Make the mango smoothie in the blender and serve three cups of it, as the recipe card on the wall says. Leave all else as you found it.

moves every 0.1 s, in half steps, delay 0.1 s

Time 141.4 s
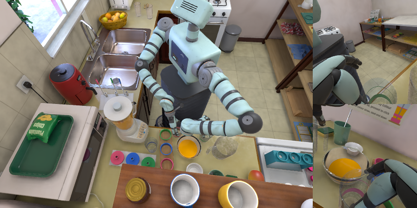C559 R523752357541591496485502401080t513488603i518587605m504579606e467695442 L565738351550585481463501407081t513521597i518400598m504399599e589662325

hold
R500496503
hold
hold
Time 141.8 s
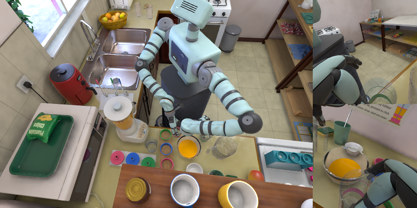C559 R523751357541591496485502401080t512488603i518587605m503579606e467695442 L565738351550585481463501407081t513521597i518400598m504399599e589662325

hold
Rt499515504i500496501m500493500
R503500503t499506502i500499501m500497500
Rt500499500i500501500m500501500
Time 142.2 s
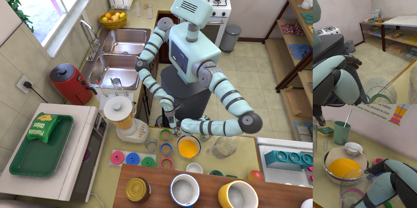C559 R523751357541591496485502401080t512487602i518587605m503579606e467695442 L565738351550585481463501407081t513521597i518400598m504399599e589662325

hold
Rt500498499i500502499m500501500
Rt500498499i500503499m500502500
Rt500495497i500505498m500505500
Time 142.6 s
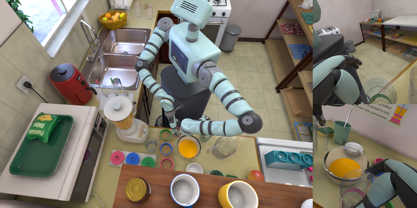C559 R523752357541591496485502401080t513486602i518588605m503581606e467695442 L565738351550585481463501407081t513521597i518400598m504399599e589662325

Rt500492495i500510494m500516495
Rt498494496i500508495m500516494
Rt500498498i500508495
Ri500506496
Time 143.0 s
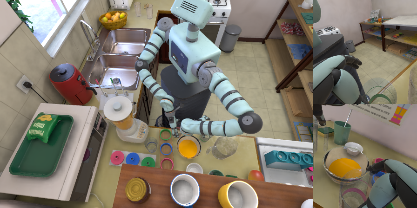C559 R523752357541591495485502401080t512478597i518595602m503596601e467695442 L565738351550585481463501407081t513521597i518400598m504399599e589662325

hold
Ri500504497
R500496503t501501500m500501500
hold
